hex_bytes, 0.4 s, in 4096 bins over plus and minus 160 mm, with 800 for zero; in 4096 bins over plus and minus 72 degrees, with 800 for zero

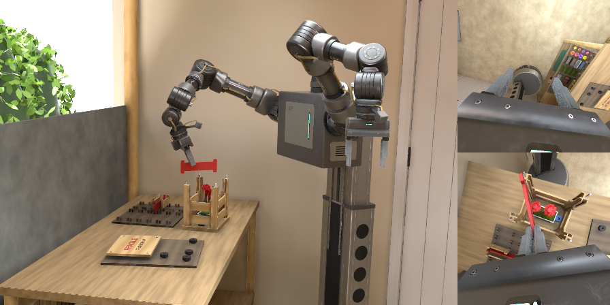R -142 365 2107, 39 91 13, 31 0 -95, 5. L 379 236 1419, 1 100 0, -100 1 7, 80. Base. Camera 618, 0 15 99, 100 -2 0

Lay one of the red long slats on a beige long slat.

9209748868C480264DFFF800800800800800800461800800800
